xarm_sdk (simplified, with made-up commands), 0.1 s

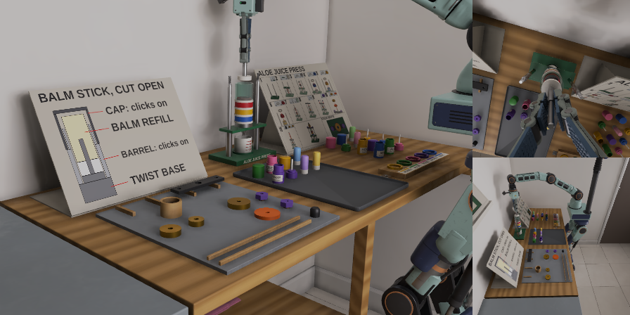R 665 195 319, 0 1 -100, 50 -87 0, 13. Base. Camera -402 1438 441, 64 -72 -26, -75 -66 1
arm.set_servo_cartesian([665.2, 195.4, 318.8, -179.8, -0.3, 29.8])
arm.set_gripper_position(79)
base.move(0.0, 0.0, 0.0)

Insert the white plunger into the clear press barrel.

arm.set_servo_cartesian([665.9, 194.7, 312.3, -179.8, -0.3, 29.8])
arm.set_gripper_position(51)
base.move(0.0, 0.1, 0.0)
